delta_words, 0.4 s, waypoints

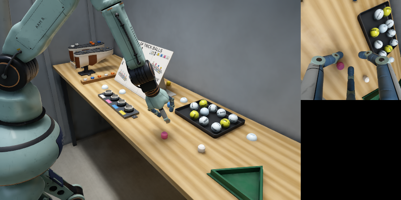R 68 493 829, 38 87 33, 88 -23 -41, 45, tips 0 -31 147, 27 15 147, -26 15 147. Base. Camera 585, 0 46 89, 100 0 0

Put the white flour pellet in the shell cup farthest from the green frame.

R right 100 down 26 near 124 tipnear 1 cw 19 tipright 1 open 1t500500500i500500500m500500500 B500500500
